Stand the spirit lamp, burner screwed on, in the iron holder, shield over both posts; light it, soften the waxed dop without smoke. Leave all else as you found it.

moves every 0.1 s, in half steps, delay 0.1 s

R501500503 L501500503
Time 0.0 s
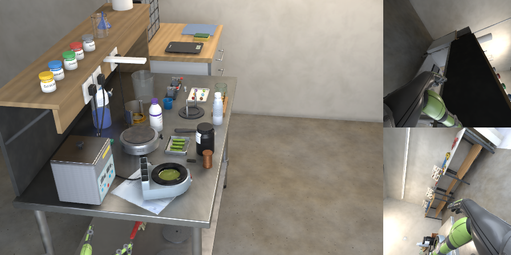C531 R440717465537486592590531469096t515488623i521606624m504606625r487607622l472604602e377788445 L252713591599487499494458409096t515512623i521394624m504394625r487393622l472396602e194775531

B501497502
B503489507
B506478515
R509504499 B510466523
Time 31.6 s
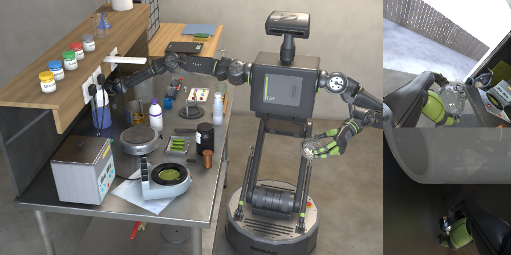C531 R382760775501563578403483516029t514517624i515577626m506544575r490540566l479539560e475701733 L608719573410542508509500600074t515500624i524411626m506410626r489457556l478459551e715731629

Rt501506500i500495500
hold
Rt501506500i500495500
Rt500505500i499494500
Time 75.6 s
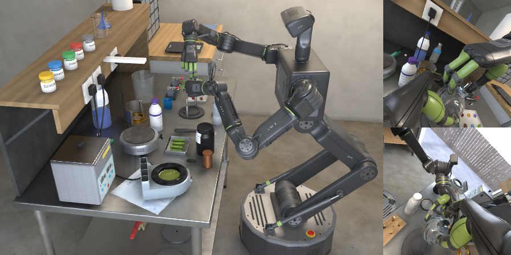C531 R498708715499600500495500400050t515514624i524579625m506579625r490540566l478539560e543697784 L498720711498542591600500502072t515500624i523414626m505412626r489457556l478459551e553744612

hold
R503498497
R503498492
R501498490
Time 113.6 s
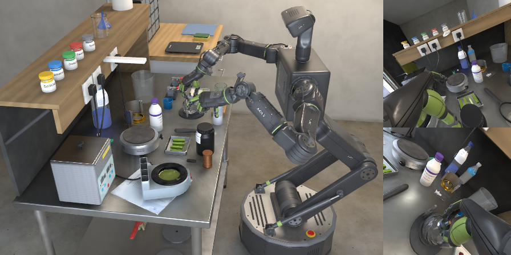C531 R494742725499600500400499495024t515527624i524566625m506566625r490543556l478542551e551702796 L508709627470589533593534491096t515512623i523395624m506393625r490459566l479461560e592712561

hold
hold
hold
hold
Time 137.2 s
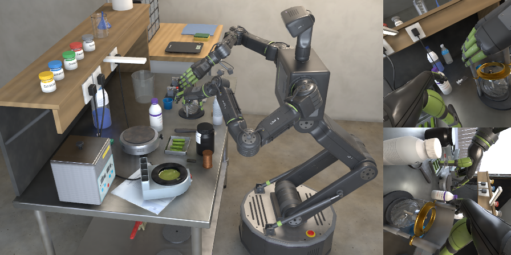C531 R492722725432566531460501408096t517480619i522613619m505609625r489604622l472604603e558693803 L494732683480593531593528476096t515512623i523395624m506393625r490459566l479461560e552729598

Rt495515503m498483502r501496501
hold
hold
hold
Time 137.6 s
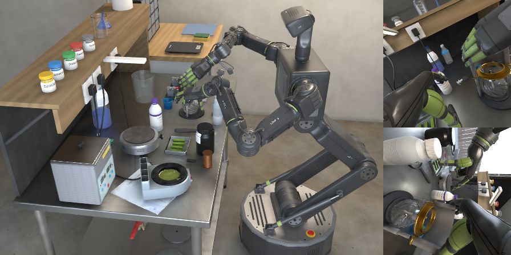C531 R492722725432566531460501408096t517480619i521613619m504609625r488603623l472604603e558693803 L494732683480593531593528476096t515512623i523395624m506393625r490459566l479461560e552729598

hold
hold
hold
R503498497
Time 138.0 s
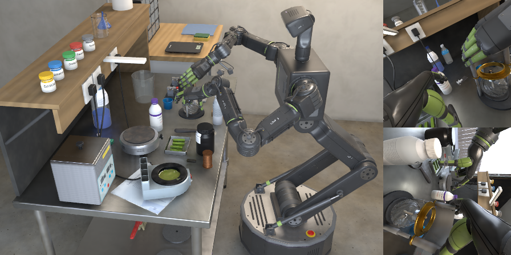C531 R492722725432566531460501408096t517480619i521613619m504609625r488603623l472604603e558693803 L494732683480593531593528476096t515512623i523395624m506393625r490459566l479461560e552729598

R505502497503506505500
R506506496503510509500
R506506494503510509500
R506506496502506507500
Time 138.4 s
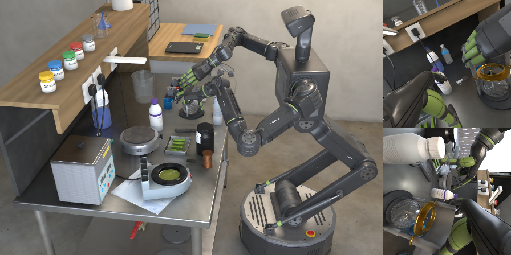C531 R493723725430563535456501410096t517480619i521613619m504609625r488603623l472604603e557694802 L494732683480593531593528476096t515512623i523395624m506393625r490459566l479461560e552729598

R505508497501504504500
R503508499501502503500
R503508499
R503508499
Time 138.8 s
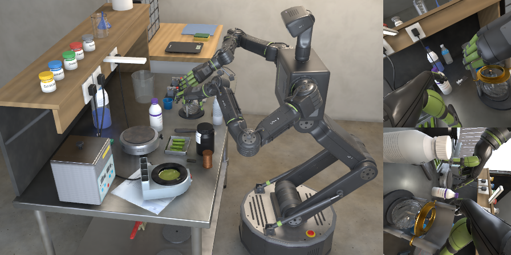C531 R493726724430561537453500412096t516480619i521613619m504609625r488603623l472604603e556695801 L494732683480593531593528476096t515512623i523395624m506393625r490459566l479461560e552729598

R503508499
R503506499e499498497
R503506499
R503506499i499483505m500484502r501498500
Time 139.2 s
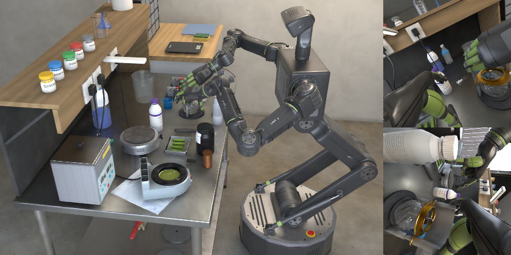C531 R493728724430560537453500411096t516480619i521613619m504609625r488603623l472604603e556696801 L494732683480593531593528476096t515512623i523395624m506393625r490459566l479461560e552729598

R503508499
R503508499
R503508499
R503506499r501500500
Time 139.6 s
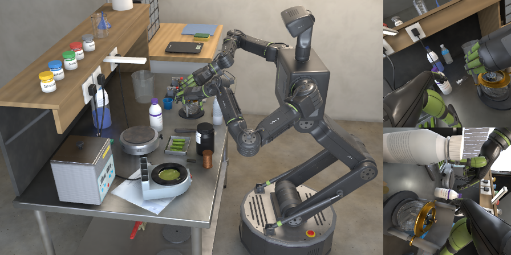C531 R493730724430561537454500411096t516480619i522613619m505609625r488602623l472604603e556697801 L494732683480593531593528476096t515512623i523395624m506393625r490459566l479461560e552729598

R502506501
R503508499
R503508499
R501508498
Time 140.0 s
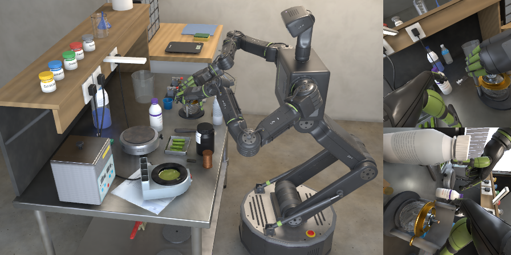C531 R493733724430560537454500411096t516480619i522613619m505609625r488603622l472604603e556698801 L494732683480593531593528476096t515512623i523395624m506393625r490459566l479461560e552729598

R500508500
R503496499
Rt498515503r501498501
R500496500
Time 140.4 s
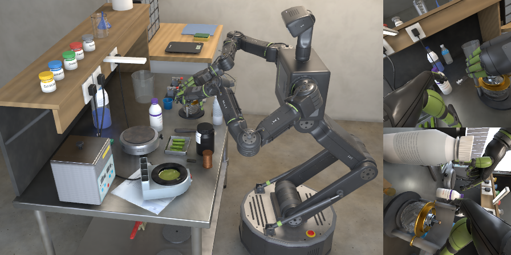C531 R493733724430560537453500411096t515480619i522613619m505609625r488603622l472604603e556699801 L494732683480593531593528476096t515512623i523395624m506393625r490459566l479461560e552729598

hold
hold
hold
hold
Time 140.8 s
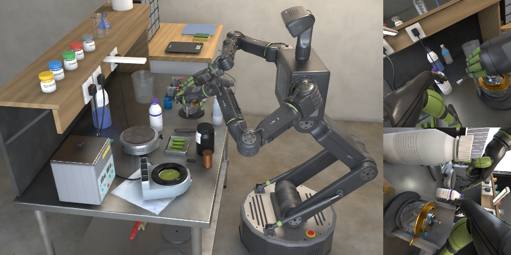C531 R493733724429560537454500411096t516480619i522613619m505609625r488603623l472604603e556699801 L494732683480593531593528476096t515512623i523395624m506393625r490459566l479461560e552729598

hold
hold
hold
R500500500
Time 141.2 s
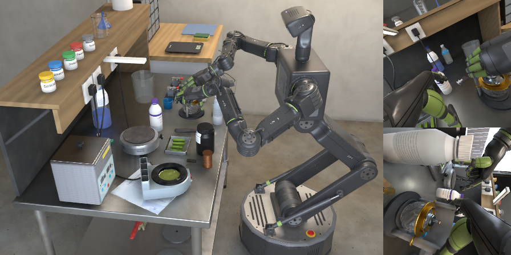C531 R493733724429560537454500411096t516480619i522613619m505609625r488602623l472604603e556699801 L494732683480593531593528476096t515512623i523395624m506393625r490459566l479461560e552729598

R500504500t498515504i498482506
R502506501
R502510501
R500514500
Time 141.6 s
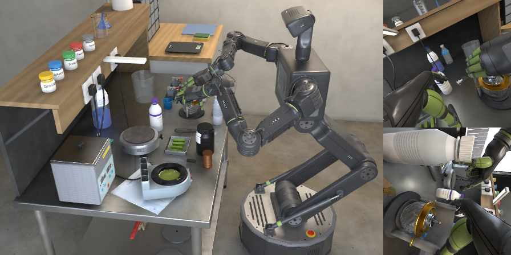C531 R493733724429560537454500411096t515479619i521613620m504609625r488602623l472604603e556699801 L494732683480593531593528476096t515512623i523395624m506393625r490459566l479461560e552729598

R502496501
hold
hold
hold
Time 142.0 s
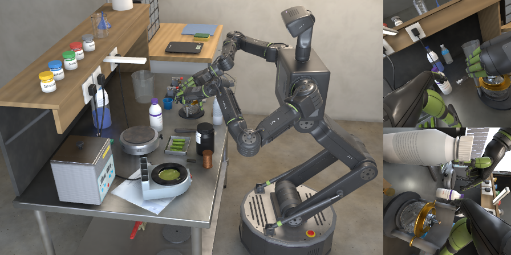C531 R493733724429560537454500411096t516479619i522613620m504609625r488602623l472604603e556699801 L493732683480593531593528476096t515512623i523395624m506393625r490459566l479461560e552729598

hold
hold
hold
hold
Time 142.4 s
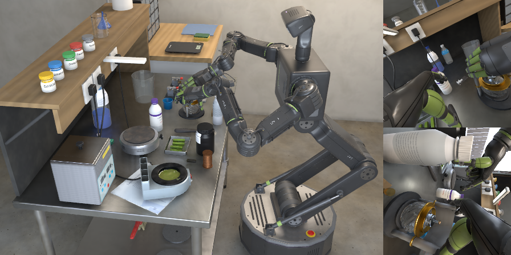C531 R493733724429560537454500411096t516479619i522613620m504609625r488602623l472604603e556699801 L494732683480593531593528476096t515512623i523395624m506393625r490459566l479461560e552729598

hold
R500500500
R500504500
R500506500
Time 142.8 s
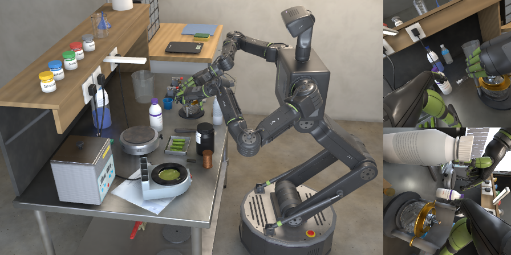C531 R493733724429560537454500411096t516479619i522613620m504609625r488602623l472604603e556699801 L494732683480593531593528476096t515512623i523395624m506393625r490459566l479461560e552729598

R499510502
R499514502
R500496500
hold
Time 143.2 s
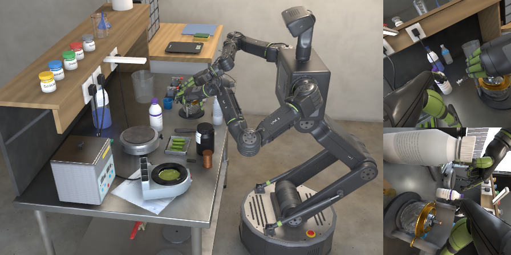C531 R493734724429560537453500412096t514479619i521613620m503609625r487602623l472604603e556700801 L494732683480593531593528476096t515512623i523395624m506393625r490459566l479461560e552729598

hold
hold
hold
hold
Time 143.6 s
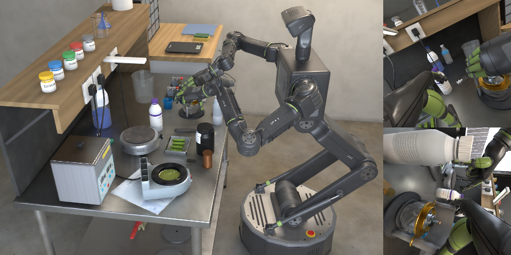C531 R493733724430560537453500411096t516479619i521613620m504609625r488602623l472604603e555699801 L494732683480593531593528476096t515512623i523395624m506393625r490459566l479461560e552729598

hold
hold
hold
hold
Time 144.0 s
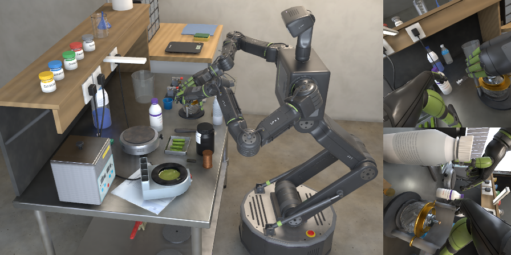C531 R493733724430560537453500411096t516479619i521613620m504609625r488602623l472604603e555699801 L494732683480593531593528476096t515512623i523395624m506393625r490459566l479461560e552729598

hold
hold
hold
hold
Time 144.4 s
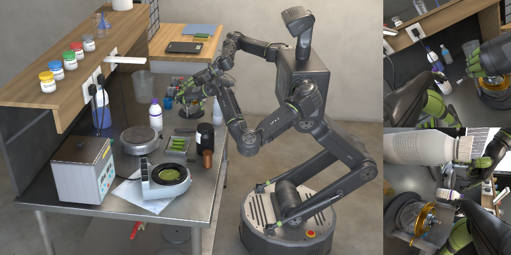C531 R493733724430560537453500411096t516479619i521613620m504609625r488602623l472604603e555699801 L494732683480593531593528476096t515512623i523395624m506393625r490459566l479461560e552729598

hold
hold
hold
hold
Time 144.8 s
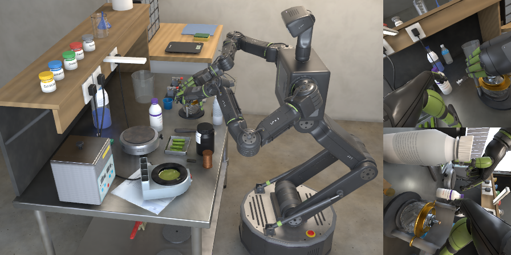C531 R493733724430560537453500411096t516479619i521613620m504609625r488602623l472604603e555699801 L494732683480593531593528476096t515512623i523395624m506393625r490459566l479461560e552729598

Rt499516504i498482505r501500500
hold
hold
hold
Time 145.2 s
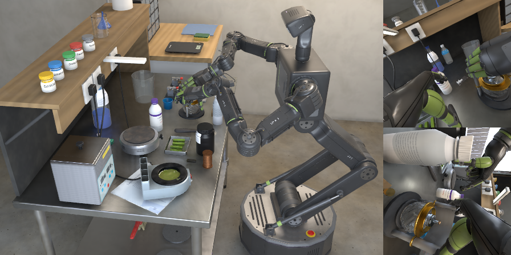C531 R493733724430560537453500411096t516479619i521613620m504609625r488602623l472604603e555699801 L494732683480593531593528476096t515512623i523395624m506393625r490459566l479461560e552729598

hold
hold
R503496499
hold
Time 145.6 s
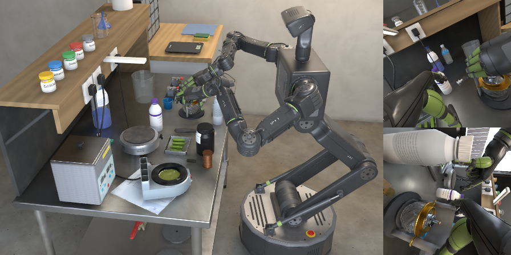C531 R493733724430560537453501411096t516479619i521613620m504609625r488602623l472604603e555699801 L494732683480593531593528476096t515512623i523395624m506393625r490459566l479461560e552729598

hold
hold
hold
R502498501t501509503i499490503m500492501
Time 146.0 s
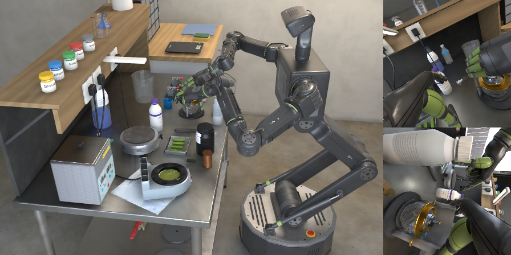C531 R493733724430560537453501412096t516479619i521612620m504608625r488602623l472604603e555699801 L494732683480593531593528476096t515512623i523395624m506393625r490459566l479461560e552729598

Rt500501500i500499500m500499500r500499500
Rt500498499i500502499m500502499r500502499l500502499
Rt499496497i500503498m500504498r500505498l500504497
Rt499495496i499508494m500507494r500515492l500510493
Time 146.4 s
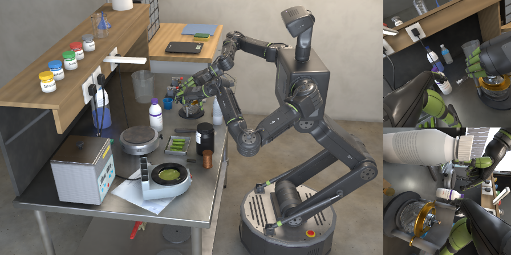C531 R493733724430560538453501412096t517477618i522615619m504611624r488603623l472605602e555699801 L494732683480593531593528476096t515512623i523395624m506393625r490459566l479461560e552729598

Rt499489491i499515488m500516487r500518489l499514489
Rt497493495i500509493m500513490r500512492
Rt499496497i500502499m500507495r500509494
Rr500505496l499504495
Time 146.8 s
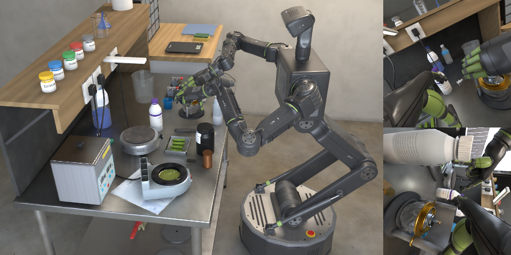C531 R493733724430560538453500412096t514468612i521627609m504626613r488621612l471618592e555699801 L494732683480593531593528476096t515512623i523395624m506393625r490459566l479461560e552729598

hold
hold
hold
hold
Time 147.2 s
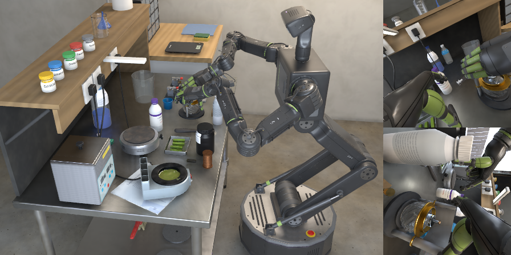C531 R493733724430560537453500412096t515468611i521625612m504626613r488625609l471619591e555699801 L494732683480593531593528476096t515512623i523395624m506393625r490459566l479461560e552729598

Rt500501500
hold
hold
hold
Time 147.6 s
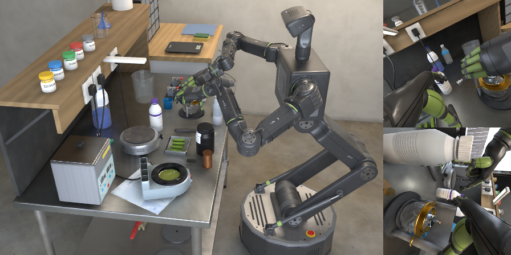C531 R493733724430560538453500412096t515468611i521625612m504626613r488625609l471619591e555699801 L494732683480593531593528476096t515512623i523395624m506393625r490459566l479461560e552729598

hold
hold
hold
hold
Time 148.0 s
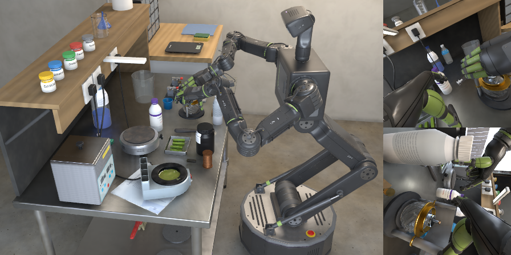C531 R493733724430560537453500412096t515469611i521625612m504626613r488625609l471619591e555699801 L494732683480593531593528476096t515512623i523395624m506393625r490459566l479461560e552729598

hold
hold
R500474500 L502474469494496506500
R501450504 L504452438490494511500
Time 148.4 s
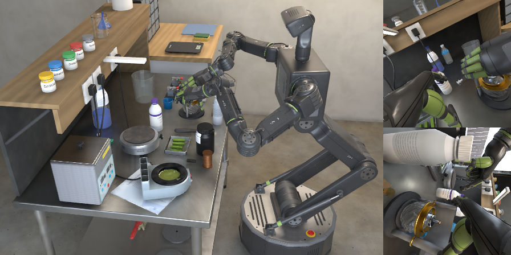C531 R493733724430560537453501412096t515469611i521625612m504626613r488625609l471619590e555699801 L494732682480593530593528476096t515512623i523395624m506393625r490459566l479461560e552729598

R509442518497502497500 L505440422487492513500
R519450536496504492500 L503444423487490513500
R528460560493508489500 L500444424487490513500
R537468578489510488500 L500444426487490514500
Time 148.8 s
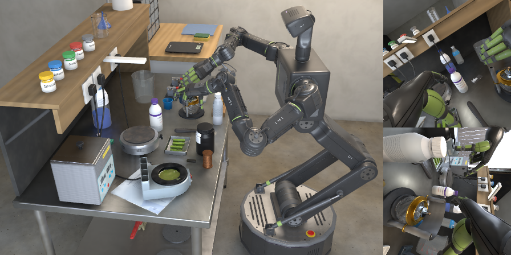C531 R496721732434565538451500413096t515469611i521625612m504626613r488625609l471619590e562694807 L493718663467593519591536480096t515512623i523395624m506393625r490459566l479461560e556721587

R541472586490512486500 L500446426485490514500
R541472586490512486500 L500448430487490513500
R539472585491512484500 L503468454
R539472585491512484500 L501488484497498503500
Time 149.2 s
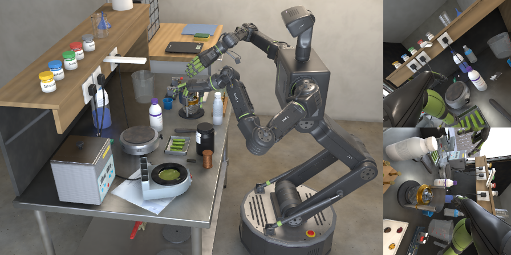C531 R504717748442573537444498417096t515469611i521625612m504626613r488625609l471619590e575694816 L493709650459591509589542482096t515512623i523395624m506393625r490459566l479461560e560716582

R536474586491512484500
R537474584490512486500
R539472585488512485500
R539472579490512486500
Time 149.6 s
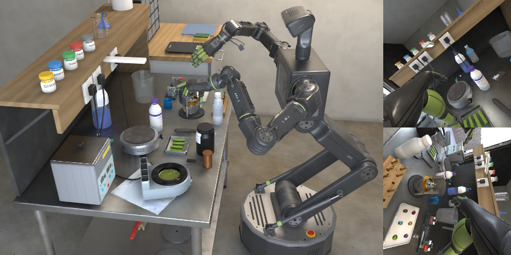C531 R513712766454581535437498422096t515469611i521625612m504626613r488625609l471619590e592695823 L492709650458591508589542482096t515512623i523395624m506393625r490459566l479461560e561715581

R524482548494508492500
R509492518
hold
hold
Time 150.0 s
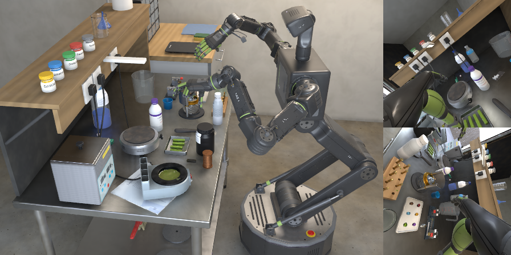C531 R517709775459585534434498425096t515469611i521625612m504626613r488625609l471619590e601697825 L493708650458591508589542482096t515512623i523395624m506393625r490459566l479461560e561715581

hold
hold
hold
hold
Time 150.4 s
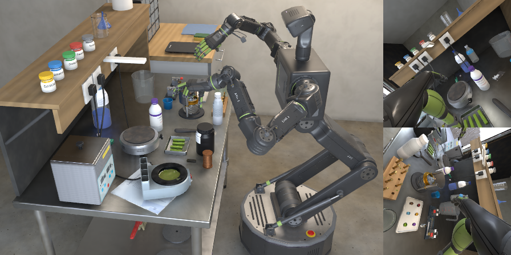C531 R517709775460585534434498425096t515469611i521625612m504626613r488625609l471620590e601697825 L492709650458591508589542482096t515512623i523395624m506393625r490459566l479461560e561715581

hold
hold
B502502506
B506507517
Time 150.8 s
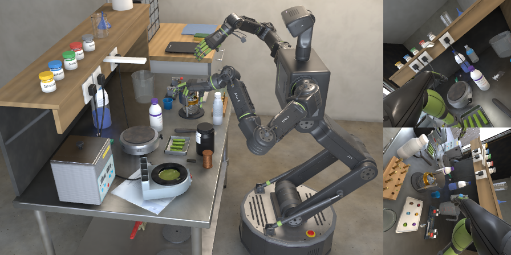C531 R517709775460585534434498425096t515469611i521625612m504626613r488625609l471620590e601697825 L492709649458591508589542482096t515512623i523395624m506393625r490459566l479461560e561715581

B511513532
B516519545
R497498491 L497502491 B520524557
B522528565
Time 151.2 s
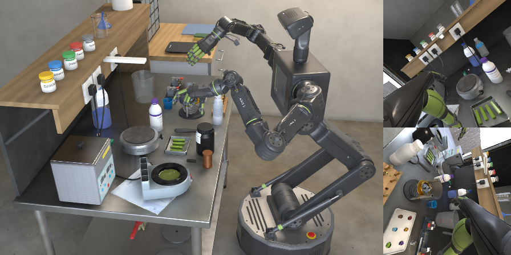C531 R504709757456585529442498418096t515469611i521625612m504626613r488625609l471620590e585697817 L493708630458590504590543492096t515512623i523395624m506393625r490459566l479461560e567715570

B524531571
B524532574
B524532574
B523530571
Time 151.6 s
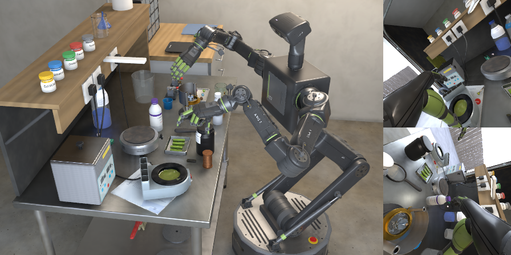C531 R481709710451585518463499407096t515469611i521625612m504626613r488625609l471620589e543697786 L501709584458591494590542513096t515512623i523395624m506393625r490459566l479461560e589715543

B522528565
R504498501500500500500 B519524556
L503496503500500500500 B515519545
B511513532
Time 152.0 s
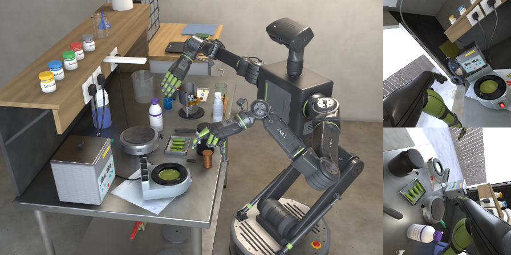C531 R473709677449585511478499402096t515469611i521625612m504626613r488625609l471620589e524697765 L512709556460591488586542527096t515512623i523395624m506393625r490459566l479461560e603715530

B506507518
B504502509
B507502513
B514505526
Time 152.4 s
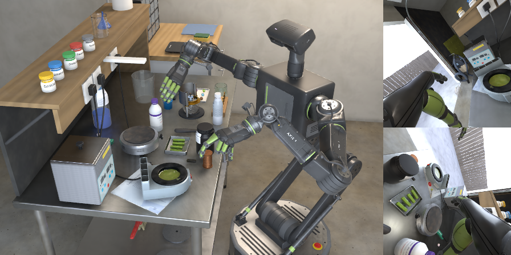C531 R472709667448585508484499401096t515469611i521625612m504626613r488625609l471620589e516697754 L517708548460591485585542532096t515512623i523395624m506393625r490459566l479461560e611715525

B522508542
B529511554
B534514564
R499498496 B537515570
